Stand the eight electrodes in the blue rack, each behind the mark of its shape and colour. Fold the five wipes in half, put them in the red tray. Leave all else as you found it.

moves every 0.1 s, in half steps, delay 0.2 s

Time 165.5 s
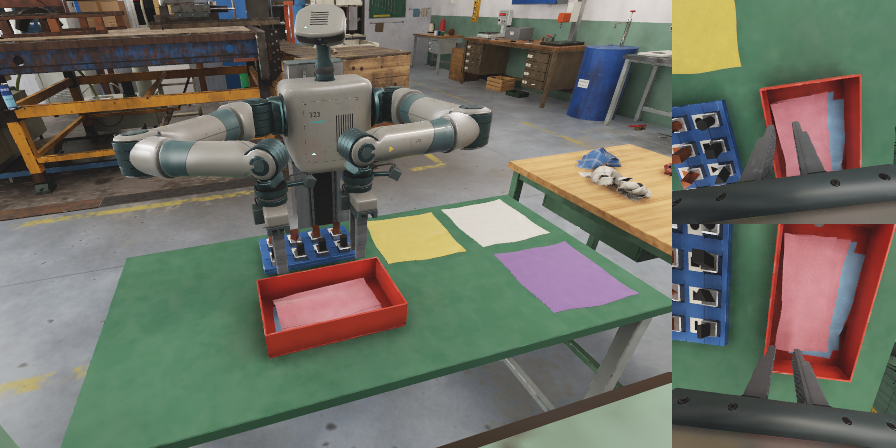C531 R468631424501600500528500404027e387569454 L513631438500600500529500404027e584567484

hold
hold
R509498510 L507498510
R517500519500500500503 L515498519500500500503
R532500538 L534500538
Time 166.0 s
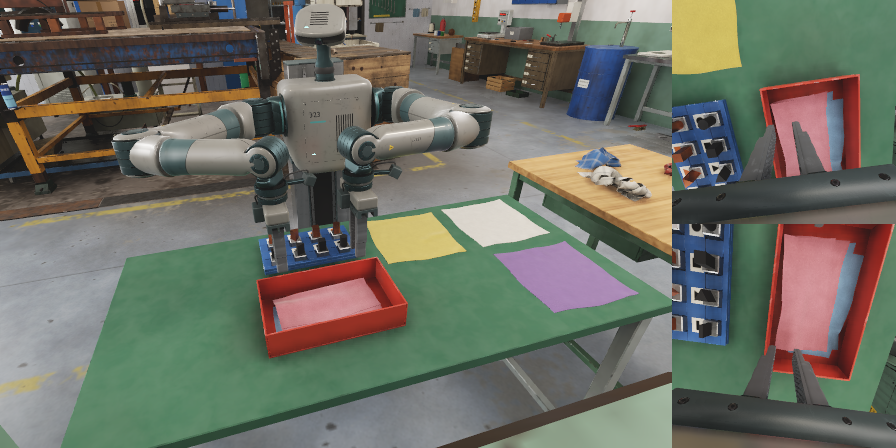C531 R468630424500600500528500404027e388569454 L513630437500600500529500404027e584566484

R549502557500502500500 L549502555500502500505
R564502576 L566504574
R577504590500502500504e551494479 L577504586
R582504595500502500500 L583504593500502500500
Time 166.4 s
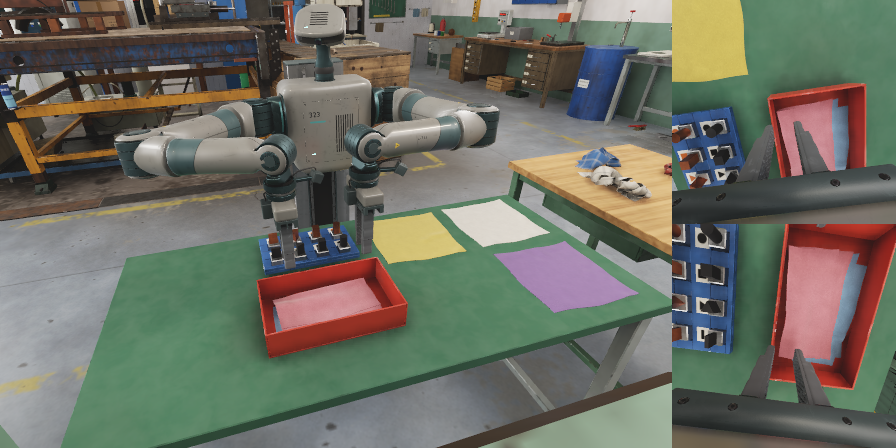C531 R473631430501600500528500404030e390569453 L518631443500600500529500404032e589567486

R584504599 L586504595502502500503e599504556
R584504599 L588504597502504500500
R586504601502502500503 L586504597
R586506601 L586506597
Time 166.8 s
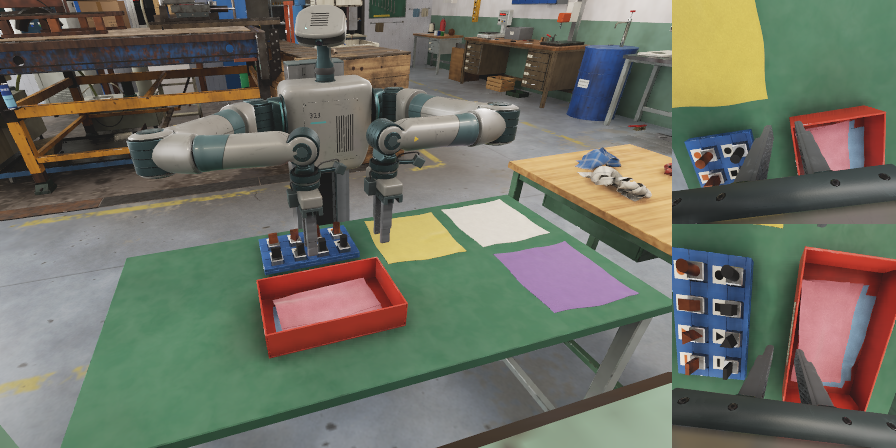C531 R485631444500600499527499404034e399568450 L530631457500600499528499404035e604568494

R586504601500502500500 L586506597502502500504
R584504599500502500500 L586506597
R584504599500502500503 L586504597502502500500
R584504599 L586504597500502500500
